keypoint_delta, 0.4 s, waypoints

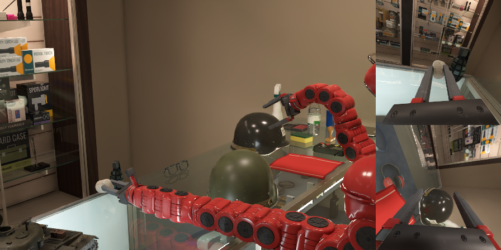R 321 398 1814, -62 51 60, -19 -84 51, 80. L -285 561 1492, -70 5 71, 66 -31 68, 27. Camera 1577, 0 23 97, 100 2 0

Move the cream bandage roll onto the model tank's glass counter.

R499499501498500497499501498 L516497507508503505511500514
